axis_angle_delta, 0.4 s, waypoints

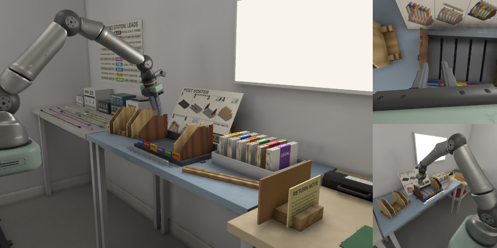R 685 -19 990, 30 5 -95, 17 -99 0, 26. Base. Camera -130 -1314 1238, 60 78 -21, 79 -61 0

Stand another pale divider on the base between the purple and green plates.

position: -1.2 14.6 0.1; rotation: -0.02 0.08 1.00 4.2
base: 0.0 0.0 0.0
